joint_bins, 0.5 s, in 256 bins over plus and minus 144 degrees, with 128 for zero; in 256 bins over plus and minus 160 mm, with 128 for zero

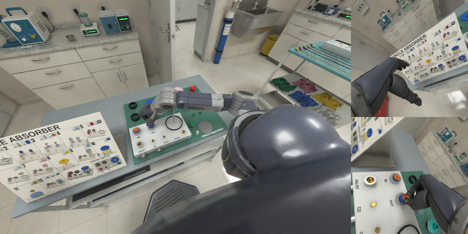R joints 51 66 -93 109 51 -62 25, 466 -93 105, 0 0 -100, 81 59 0, 0, tips 16 36 124, 17 56 125, 7 45 63, -10 43 55, -22 42 50. L joints -91 -67 146 124 83 -114 16, 319 370 309, 0 0 -100, -100 0 0, 96, tips 15 12 123, 21 -106 124, 4 -106 125, -13 -107 122, -28 -104 102. Torso joints 558. Base. Head -30 54. Camera 96 -36 629, 51 -30 -81, -50 -86 0

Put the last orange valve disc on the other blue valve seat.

128 128 128 128 128 129 128 0 128 128 128 128 128 128 128 128 128 128 128 128 128 128 128 128 128 128 128 128 128 128 255 128 128 128 128 128 128 128 128 128 128 128 128 128 128 128 128 128 128 128 128 128
